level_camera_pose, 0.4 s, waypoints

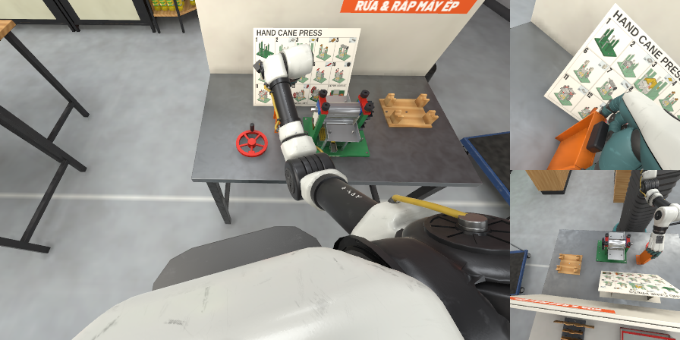R 96 553 628, 0 100 0, -1 0 100, 51, tips 15 1 125, 14 91 126, 6 43 71, -10 40 63, -21 40 56. Base. Camera 733, 0 87 48, 100 0 0
R524638407500600500499500600051t500500500i500500500m500500500r500500500l500500500 B500500500

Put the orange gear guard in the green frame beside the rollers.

R524632407501600500497500600037t504548493i506451490m500500495r500500497l500500497
